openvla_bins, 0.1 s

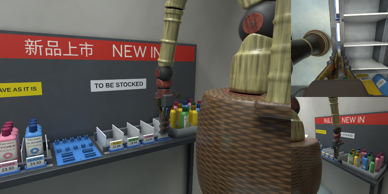R 88 160 964, 0 99 16, -49 -14 86, 8. Base. Camera 368, 0 -99 -16

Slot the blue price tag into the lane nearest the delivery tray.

128 130 128 128 128 128 0 128 128 128
